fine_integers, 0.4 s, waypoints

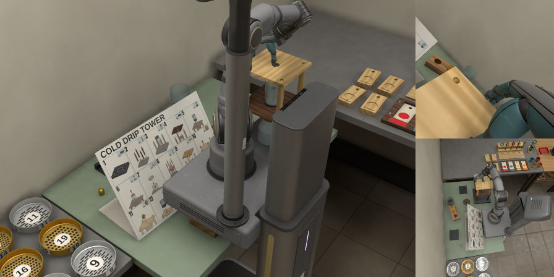R 177 -336 339, -2 2 -100, 100 -1 -2, 66, tips 13 2 105, 20 80 106, 5 81 105. Base. Camera -612 958 1237, 48 -61 -63, -79 -62 -1
17711,-33594,33889,-22208,-21875,-23,6637,1289,155,10498,1990,8042,10582,527,8063,10533,0,0,0

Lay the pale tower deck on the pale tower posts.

17695,-33534,32968,-22205,-21863,4,5169,1355,2760,10333,1895,6530,10680,509,6731,10448,-15,2,0
